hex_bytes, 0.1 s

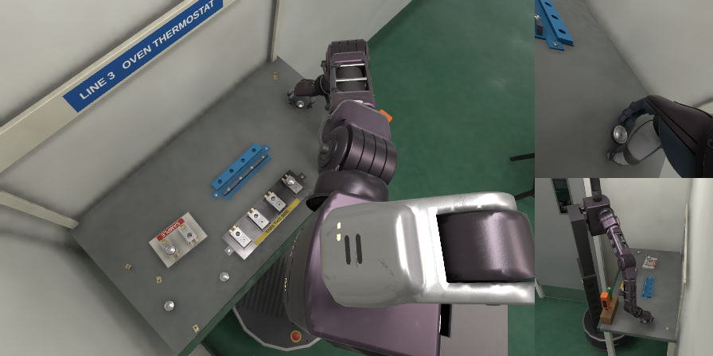R 177 990 603, 0 100 0, -95 0 31, 43, tips 13 12 105, 20 67 106, 5 67 105, -8 34 55, -18 33 50. Base. Camera 1824, 6 95 32, 100 -6 0

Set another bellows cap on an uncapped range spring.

80080080080080080095A7FF81F8008007E18008007E1800800800800800800800800800800
